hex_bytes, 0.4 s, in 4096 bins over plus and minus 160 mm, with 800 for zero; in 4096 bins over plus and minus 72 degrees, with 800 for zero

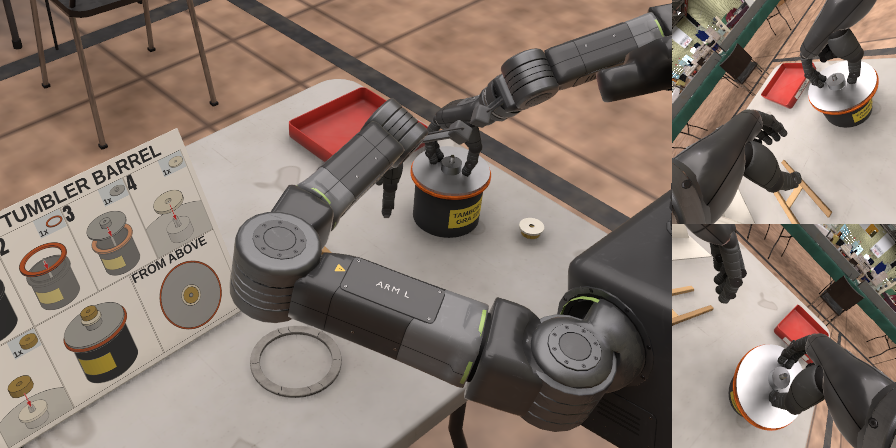R 199 941 1239, -3 100 -2, -78 -1 63, 43, tips 14 17 125, 24 75 126, 7 75 125, -10 40 60, -22 40 54. L 76 914 1121, 0 100 2, 19 2 -98, 60, tips 15 -9 125, 21 -84 125, 4 -84 125, -13 -85 122, -27 -87 109. Base. Camera 1062, 0 66 75, 100 -1 0

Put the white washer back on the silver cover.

80B7EA6BA8008008007568017A780080086380080085D8008017FD80D7FF7F881F8008008008008008005F5800800800800800800800800800800800800800800800800800800
